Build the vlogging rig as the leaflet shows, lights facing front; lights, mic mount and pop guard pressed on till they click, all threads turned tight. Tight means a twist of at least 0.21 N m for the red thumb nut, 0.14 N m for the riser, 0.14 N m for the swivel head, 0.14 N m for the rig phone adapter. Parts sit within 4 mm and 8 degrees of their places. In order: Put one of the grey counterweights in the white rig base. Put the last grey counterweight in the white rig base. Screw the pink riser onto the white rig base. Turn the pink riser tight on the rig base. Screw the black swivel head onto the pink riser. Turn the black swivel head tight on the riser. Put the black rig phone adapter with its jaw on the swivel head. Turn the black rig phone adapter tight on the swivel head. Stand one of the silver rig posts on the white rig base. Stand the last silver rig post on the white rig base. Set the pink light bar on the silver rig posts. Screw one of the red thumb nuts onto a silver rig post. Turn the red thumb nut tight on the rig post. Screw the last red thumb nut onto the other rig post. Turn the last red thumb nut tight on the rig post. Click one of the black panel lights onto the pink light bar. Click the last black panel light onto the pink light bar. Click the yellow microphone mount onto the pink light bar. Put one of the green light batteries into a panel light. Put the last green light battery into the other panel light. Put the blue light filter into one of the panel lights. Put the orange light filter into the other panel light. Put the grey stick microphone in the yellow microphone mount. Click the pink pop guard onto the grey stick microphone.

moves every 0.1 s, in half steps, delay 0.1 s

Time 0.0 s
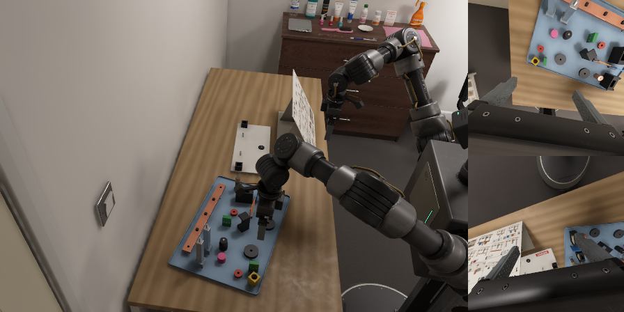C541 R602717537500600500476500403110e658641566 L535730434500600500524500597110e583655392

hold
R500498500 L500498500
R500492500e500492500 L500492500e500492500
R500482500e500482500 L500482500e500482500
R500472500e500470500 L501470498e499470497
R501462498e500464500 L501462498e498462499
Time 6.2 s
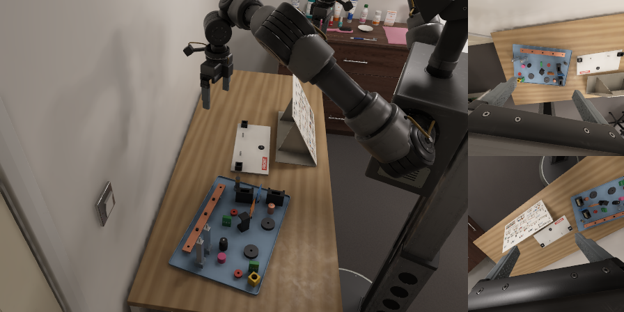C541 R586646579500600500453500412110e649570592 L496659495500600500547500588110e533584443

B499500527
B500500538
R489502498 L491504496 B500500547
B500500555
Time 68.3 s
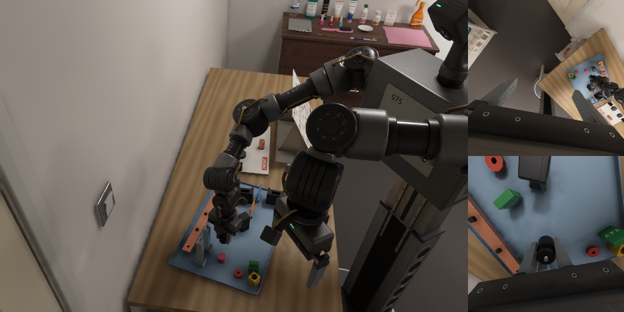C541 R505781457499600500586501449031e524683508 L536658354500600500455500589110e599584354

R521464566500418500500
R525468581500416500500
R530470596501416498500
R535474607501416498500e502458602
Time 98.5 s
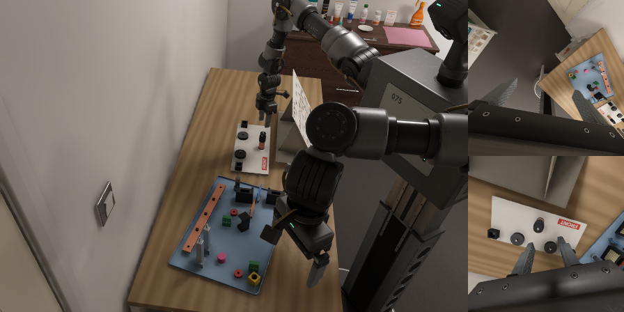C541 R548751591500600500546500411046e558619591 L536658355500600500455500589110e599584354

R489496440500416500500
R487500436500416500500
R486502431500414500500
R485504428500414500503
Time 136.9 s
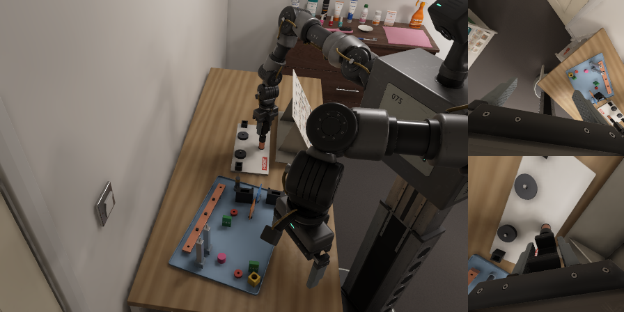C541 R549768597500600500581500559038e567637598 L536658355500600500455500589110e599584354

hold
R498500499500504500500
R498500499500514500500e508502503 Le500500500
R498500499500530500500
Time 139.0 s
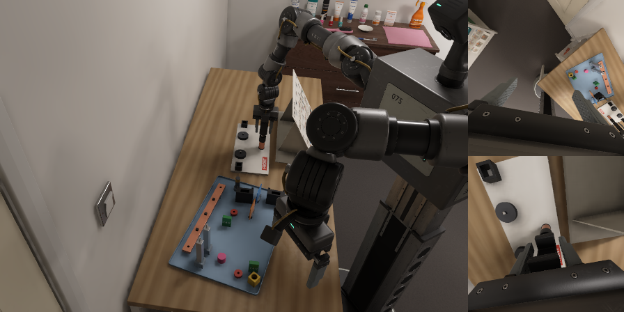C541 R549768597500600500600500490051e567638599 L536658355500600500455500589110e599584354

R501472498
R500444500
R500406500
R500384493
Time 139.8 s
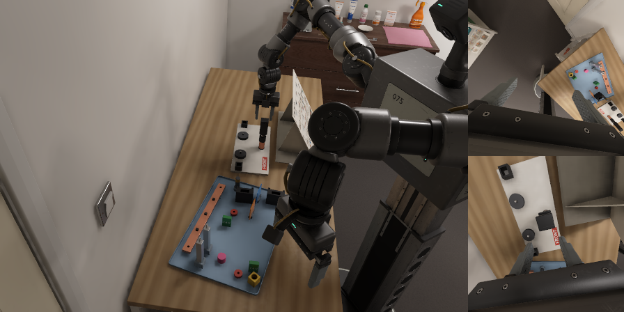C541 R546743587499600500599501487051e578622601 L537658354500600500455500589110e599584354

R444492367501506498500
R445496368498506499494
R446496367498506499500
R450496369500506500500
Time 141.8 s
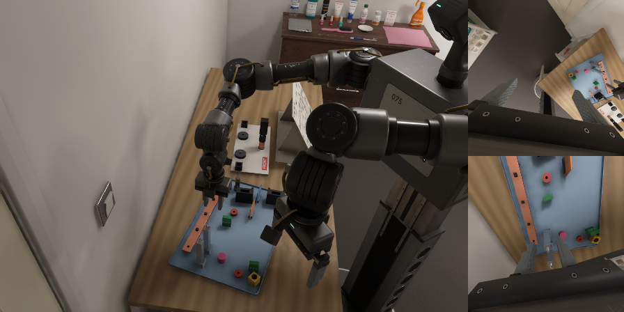C541 R494746461501600500595500469040e514653515 L536658354500600500455500589110e599584354

R484532458
R491528477
R496518492
R498512499
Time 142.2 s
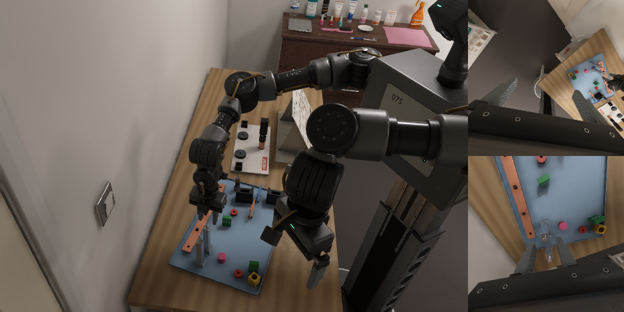C541 R491752452500600500594500466040e515657502 L536658354500600500455500589110e599584354

hold
hold
hold
hold
R497518501500502500500
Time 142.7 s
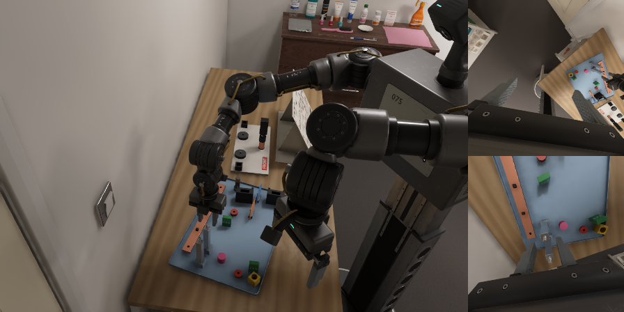C541 R491753452500600500594500466040e515658502 L536658354500600500455500589110e599584354

R494538501500504500500
R497558501
R498562499500502500500
R500564500
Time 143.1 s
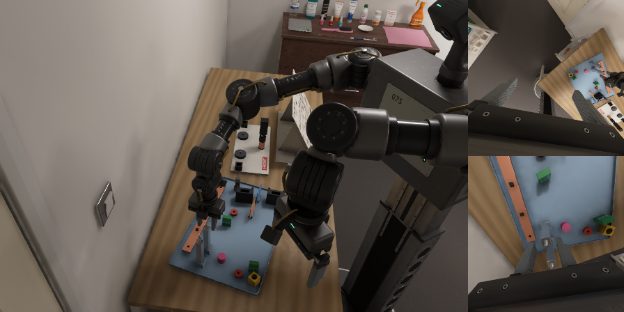C541 R490761453500600500593500464040e516662499 L536658355500600500455500589110e599584354

R500558500
R502546501
R502532501
R500516500
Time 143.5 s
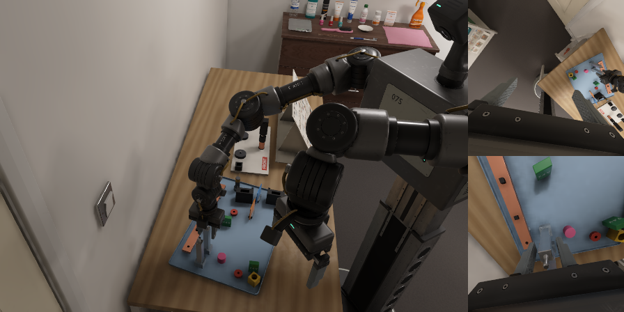C541 R490772453500600500593500464040e519669495 L536658354500600500455500589110e599584354

R500506500
hold
R500498500500500500470
hold
hold
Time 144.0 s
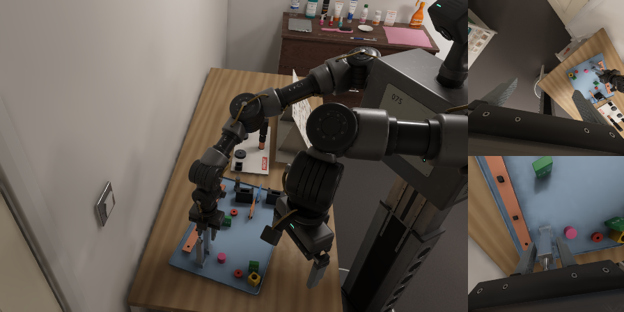C541 R490773453500600500593500464040e520671494 L536658354500600500455500589110e599584354

hold
hold
hold
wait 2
R500474500
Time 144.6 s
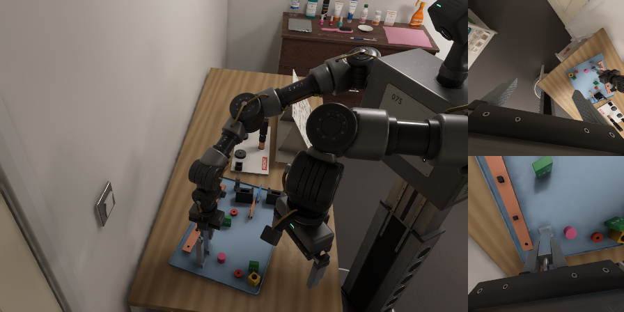C541 R490773453500600500593500464020e520671495 L536658354500600500455500589110e599584354

R500448500e483460518
R501422503
R503416509
R509430537500496500500
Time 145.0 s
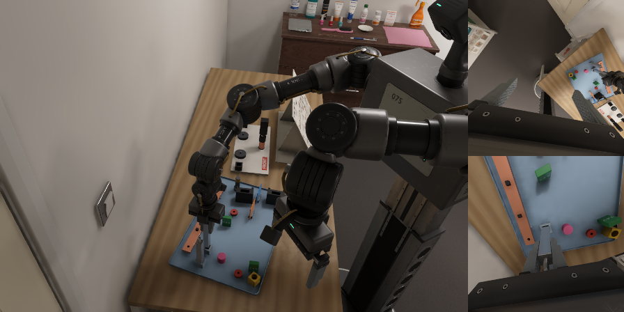C541 R490762453500600500593500464020e518665498 L536658354500600500455500589110e599584354

R516456570500494500500
R522476605500492500500
R526482625500494500500
R529488634501494498500
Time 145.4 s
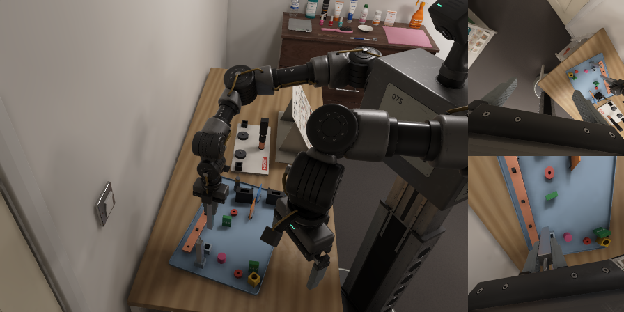C541 R493754468499600500595501468020e515658515 L536658354500600500455500589110e599584354

R531490635501494498500e521478631
R532492633e529476627
R532492633500496500500
R530494632500496500500
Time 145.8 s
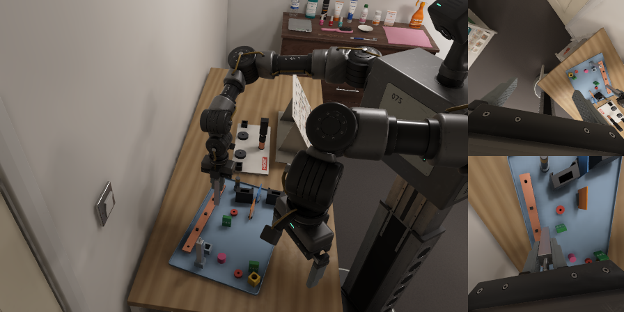C541 R499752494499600500596501471020e518654541 L536658355500600500455500589110e599584354

R531496635501496498500
R531498635501496498500
R531498635500496500500
R531498635500496500500
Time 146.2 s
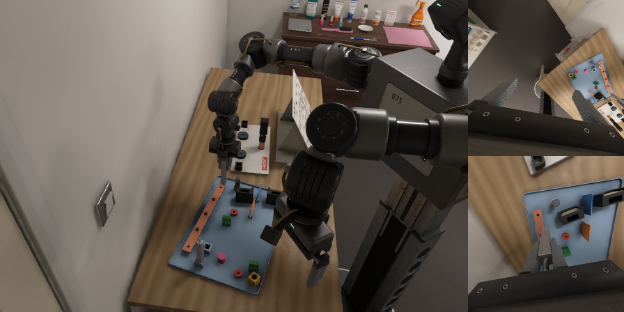C541 R505751520500600500597500474020e528651563 L536658355500600500455500589110e599584354

R529498634500496500500
R529500634
R529500634500496500500
R531502635
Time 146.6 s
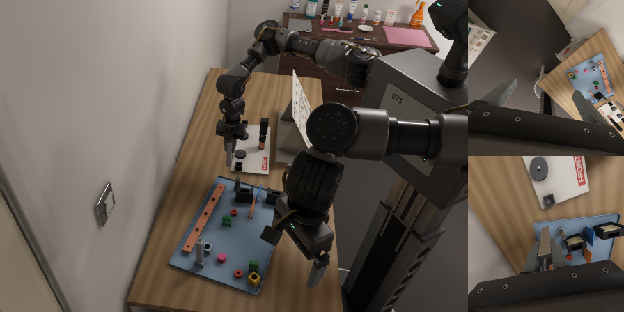C541 R510751547500600500597500476020e543647581 L536658355500600500455500589110e599584354

R529500634500496500500
R529502634
R529502634502496501500
R530504632502496501500
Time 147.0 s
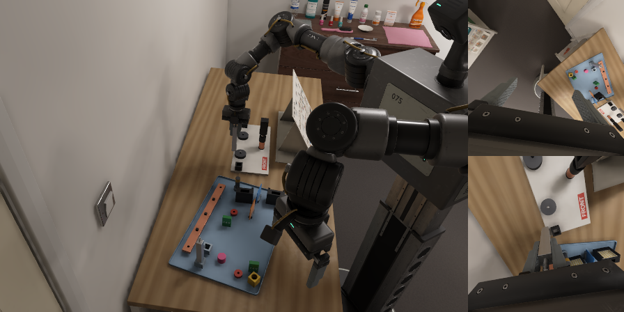C541 R516752574500600500598500479020e557643593 L536658355500600500455500589110e599584354

R531504635
R529506634500496500500
R529506634500496500500
R529508634500494500500e514504504
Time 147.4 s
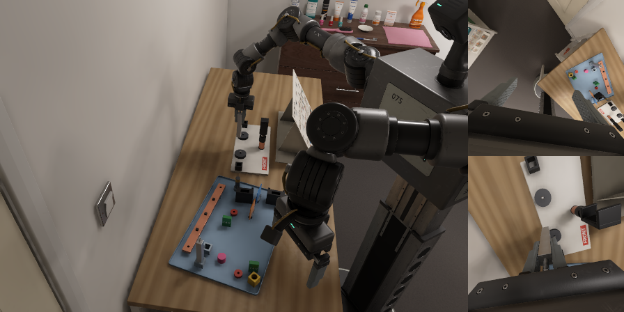C541 R522753600500600500598500482020e565640597 L536658355500600500455500589110e599584354

R531510635502496501500
R529512631502494501500
R527516626502494501500
R522522601502492501500
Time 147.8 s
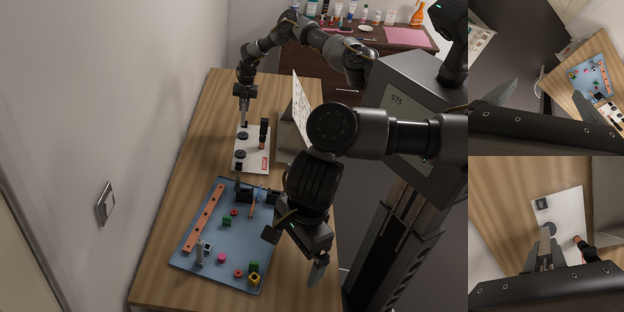C541 R527755626500600499599500485020e566641598 L536658355500600500455500589110e600584354

R514526569
R509528542503496499500
R506524523
R505518511
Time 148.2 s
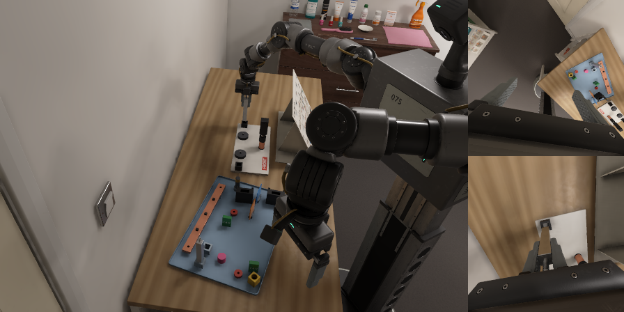C541 R530761639500600500599500489020e560649594 L536658355500600500455500589110e600584354

R503510502
hold
R499502497
hold
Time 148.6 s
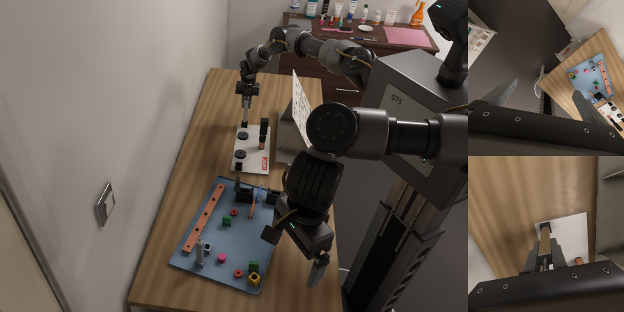C541 R530762640500600501599500489020e560652593 L536658355500600500455500589110e600584354

hold
hold
hold
R500502500
R500504500
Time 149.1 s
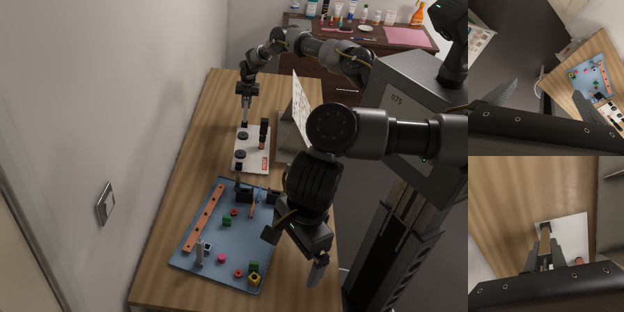C541 R530763640500600501599500489020e559652593 L536658355500600500455500589110e600584354

R500508500
R500510500
R500510500
R501510498
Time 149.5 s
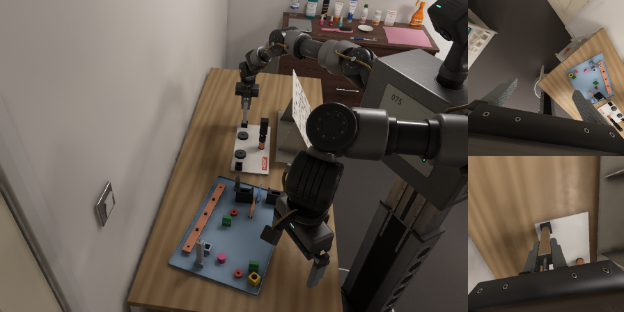C541 R530765640500600501599500489020e559654592 L536658355500600500455500589110e600584354

R501512498
R500512500
R500510500497500501500
R500510500
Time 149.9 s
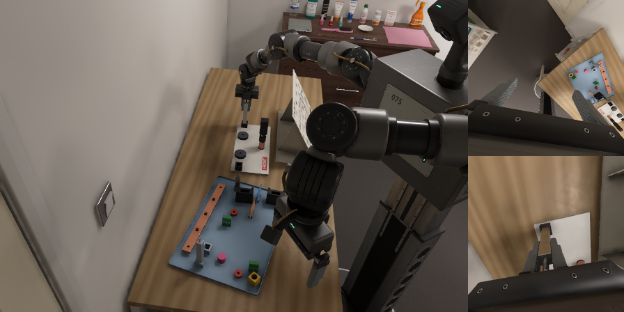C541 R530767640500600501599500489020e559657592 L536658355500600500455500589110e600584354

R501512498500500500500
R501512498
R501510498
R501508498500500500513
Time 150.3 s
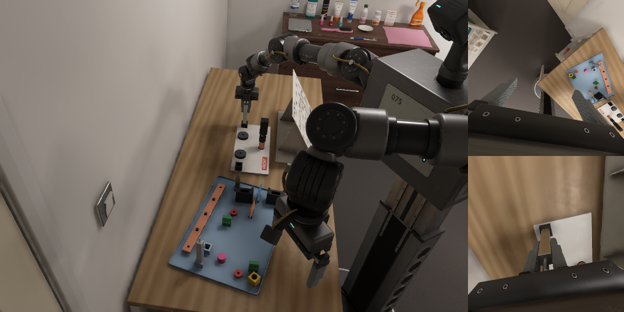C541 R530769640500600500599500489020e559661591 L536658355500600500455500589110e600584354

R501506498
hold
hold
hold
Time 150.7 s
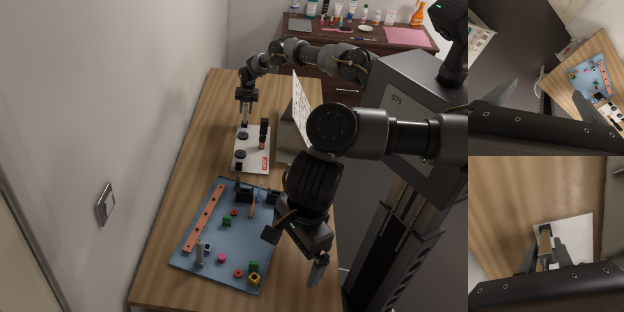C541 R530771640500600500599500489033e559662590 L536658355500600500455500589110e600584354

hold
hold
R499474502
R497444501
R497408501
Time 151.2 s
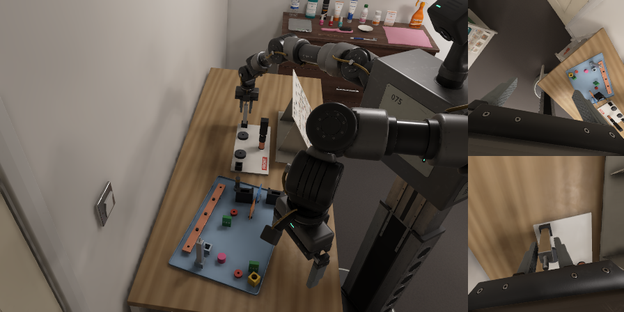C541 R530768640500600500599500489033e559661591 L536658355500600500455500589110e600584354

R500392486500502500500
R494410443498504499500e551408536
R483442398497506498500e542430523
R473468374499506497500
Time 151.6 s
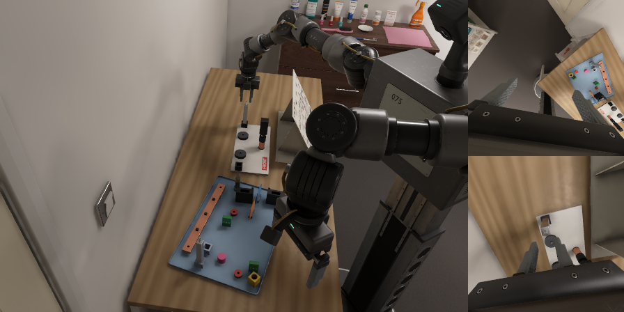C541 R529750634499600500599501487033e566642598 L536658355500600500455500589110e599584354

R467480368
R465486364500504500500
R466490365498504499500
R469490365498506499500
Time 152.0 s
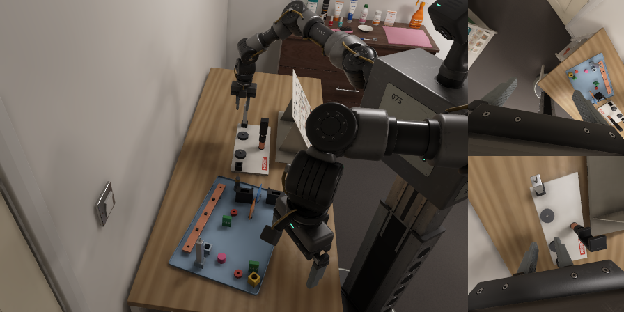C541 R523746608500600501599500483033e569635599 L536658355500600500455500589110e599584354

R471492366498504499503
R471494366500504500500
R470494368500504500500
R469496365
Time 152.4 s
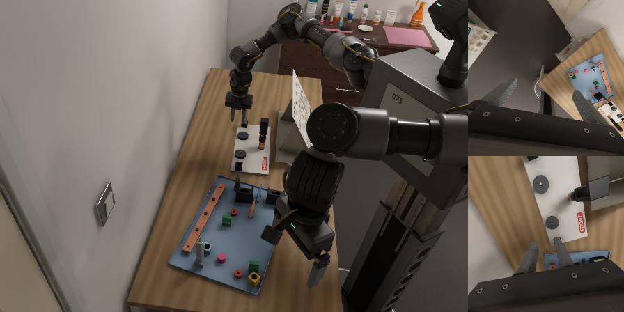C541 R518745582500600501598500480036e565637597 L536658355500600500455500589110e599584354

R468496367498502499500
R470498368498504499500
R470496368
R470498368500504500500
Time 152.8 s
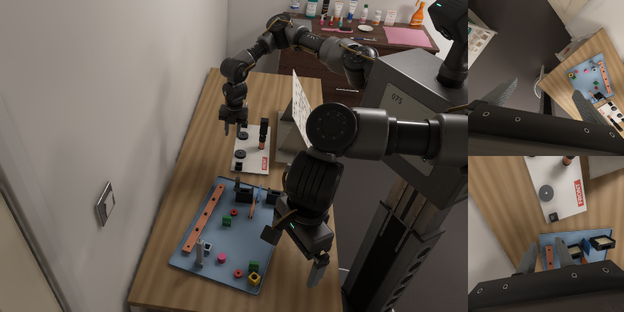C541 R511744556500600500598500478036e554644591 L536658355500600500455500589110e599584354

R471498366500502500503e425534432
R471498366500502500500
R470498368500502500500
R471500366500504500500e424514405
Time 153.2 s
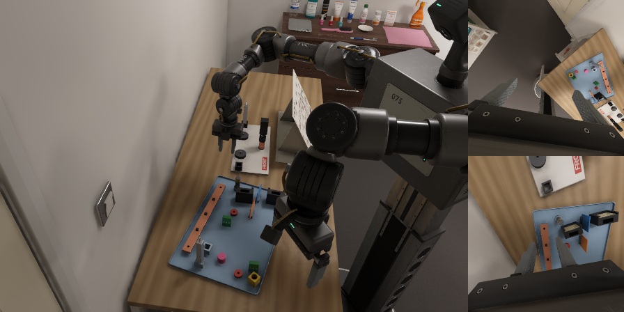C541 R506743530500600500597500477039e540651578 L536658355500600500455500589110e599584354

R471502366500504500500e423498395
R468500367e425488384
R471502366500504500500e435488381
R471500366e444490377
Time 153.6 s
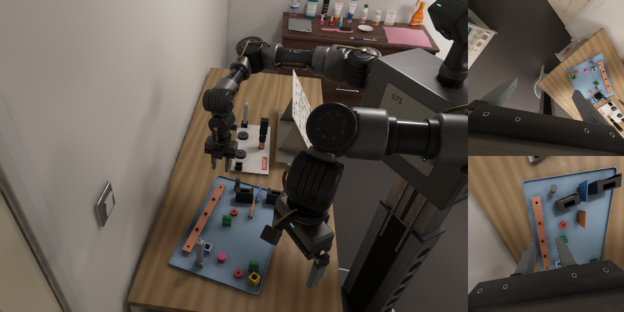C541 R500744504500600500597500474039e525653557 L536658355500600500455500589110e599584354

R471502369500504500500e455498375
R470504370e465504372
R470506368500504500500
R470506368499504502500
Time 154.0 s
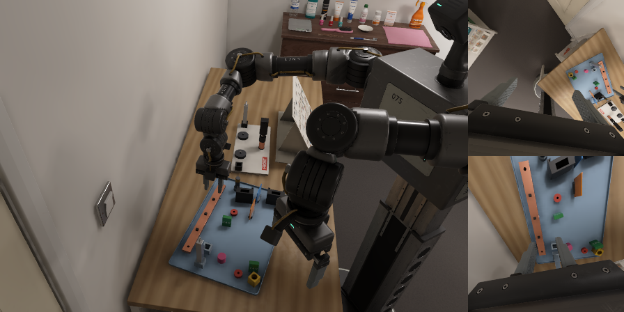C541 R494745478500600500596500472039e516652532 L536658355500600500455500589110e599584354

R473506367499504502500
R472510371500504500500
R473514377500506500500
R478522402499506502500
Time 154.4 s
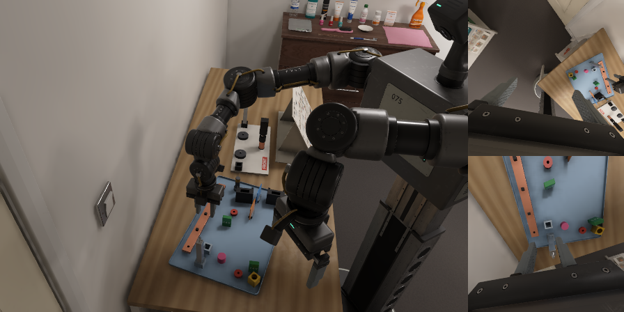C541 R488746452501600500595499469039e514654505 L536658355500600500455500589110e599584354

R486526431501506503500
R491528463
R493524478
R495516489
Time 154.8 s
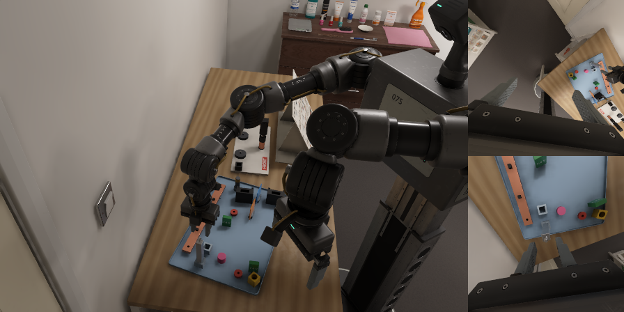C541 R485751439500600501594500466039e519658484 L536658354500600500455500589110e599584354

R498510496
hold
hold
hold
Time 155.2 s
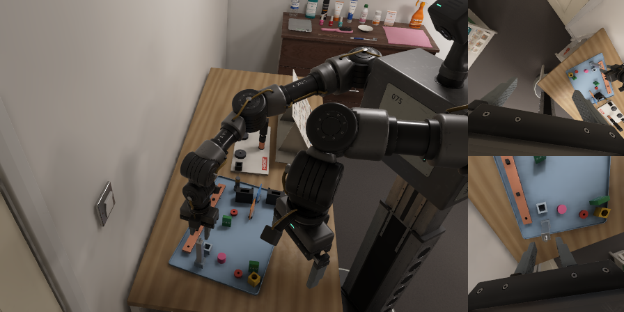C541 R485753439500600500594500466039e520660481 L536658354500600500455500589110e599584354

R502500501
hold
hold
hold
R500518500
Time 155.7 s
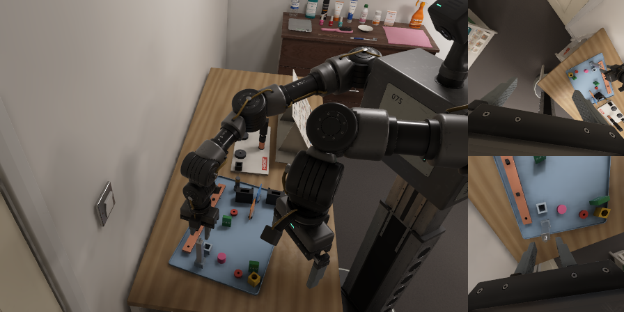C541 R485753439500600500594500466039e520660481 L536658355500600500455500589110e599584354

R499540502
R500558500
R498562499
R500564500
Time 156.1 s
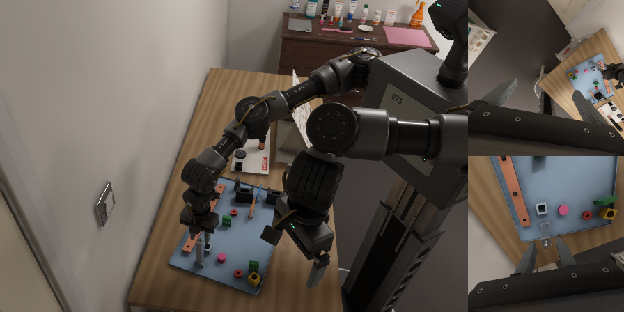C541 R485761439500600500594500466039e523664478 L536658355500600500455500589110e599584354

R500560500
R502548501e546542449
R499530497e538532460
R498514499e520516480
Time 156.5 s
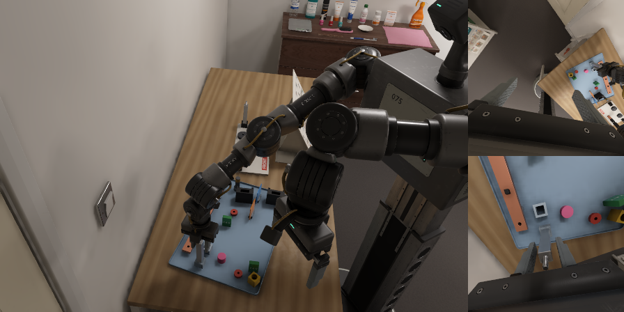C541 R485772439500600500594500466039e531673468 L536658354500600500455500589110e599584354

Re508506491
hold
R500500500500500500471
R500500500
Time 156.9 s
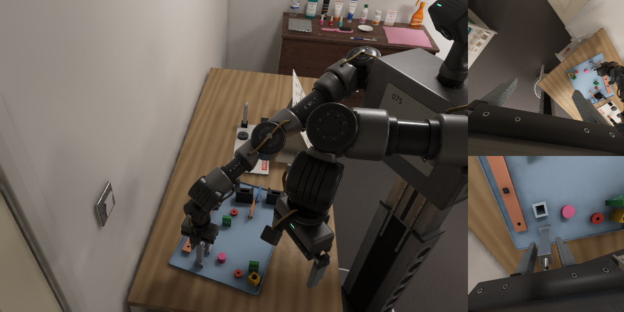C541 R485773439500600500594500466039e534675466 L536658355500600500455500589110e599584354

hold
hold
hold
hold
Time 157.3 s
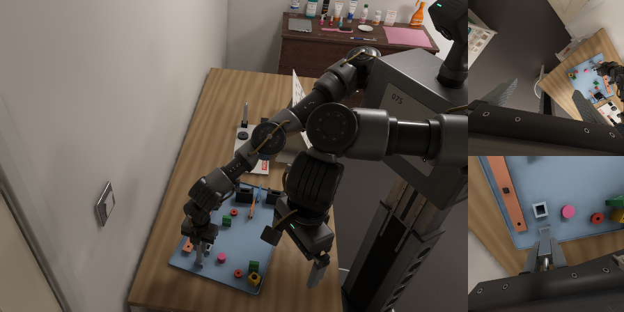C541 R485773439500600500594500466020e534675465 L536658354500600500455500589110e599584354

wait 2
R502476501e464470536
R502446501e439446568
R498416503e432428582
R501412513498498499500e443436580
